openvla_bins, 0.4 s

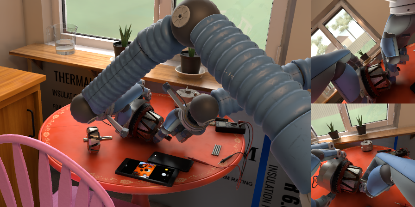R 15 115 1360, -63 57 54, 49 -25 84, 0, tips 26 65 196, 30 85 200, 11 72 101, -18 69 90. L -76 39 1369, 11 47 88, -45 81 -38, 130, tips 25 0 197, 36 -160 200, 7 -152 200, -22 -149 193. Camera 671, 5 -92 -39

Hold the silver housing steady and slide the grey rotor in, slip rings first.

126 126 129 128 128 128 0 128 128 128 128 128 128 128 128 128 128 128 128 128 128 128 128 128 128 191 128 128 128 128 128 128 128 128 128 128 128 128
